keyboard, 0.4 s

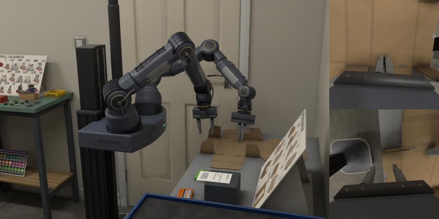R 187 635 1811, 8 100 -2, 95 -8 -30, 50. L 349 666 1790, -17 95 -27, -95 -9 30, 4. Base. Camera 684, -1 28 96, 100 3 0

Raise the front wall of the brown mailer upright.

L> a15 w5 z3
